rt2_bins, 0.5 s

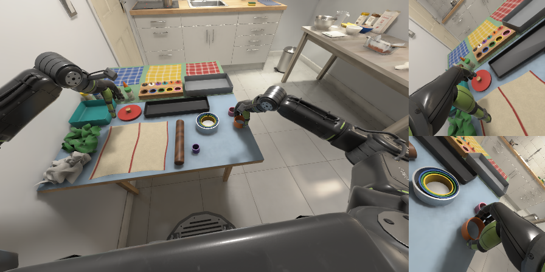R 533 -248 41, -1 1 -100, 97 22 0, 53, tips 15 11 124, 21 80 125, 4 78 125, -12 72 122, -27 75 110. L 583 281 153, -1 0 -100, -100 0 1, 96, tips 15 12 123, 21 -106 124, 4 -106 125, -13 -107 122, -28 -104 102. Base. Camera 97 -10 519, 60 -9 -79, -14 -99 0

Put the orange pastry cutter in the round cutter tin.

0 130 141 164 128 128 133 152 128 128 128 128 128 128 128 128 128 128 128 128 128 128 128 128 128 128 128 128 128 0 128 128 128 128 128 128 128 128 128 128 128 128 128 128 128 128 128 128
